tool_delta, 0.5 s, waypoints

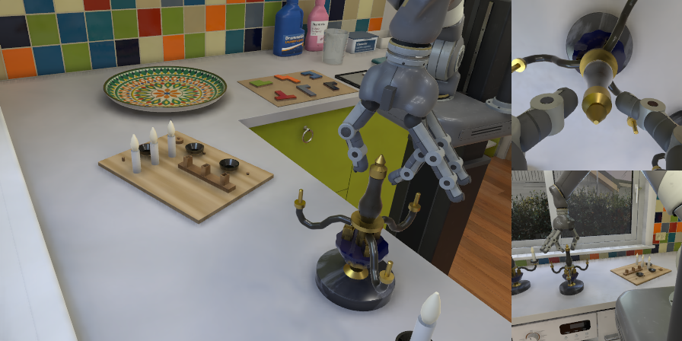R 224 352 638, -2 100 1, 85 2 -52, 36, tips 0 -31 176, 30 124 157, 0 29 178, -30 125 157. Camera 609, 3 50 86, 100 -5 0

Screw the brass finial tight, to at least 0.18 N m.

R500500500499498401490t500505500i500501499m500493500r500500500
